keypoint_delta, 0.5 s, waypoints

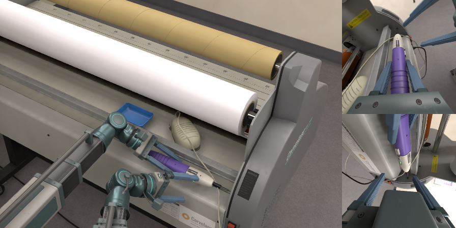R 85 1081 938, 82 46 34, 42 -89 18, 80. L 45 1092 1042, 82 50 -26, -47 34 -81, 39. Camera 1145, 2 64 77, 100 -3 0

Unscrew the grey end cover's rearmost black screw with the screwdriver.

R499500500501500501501500500 L505499497520485532483511469
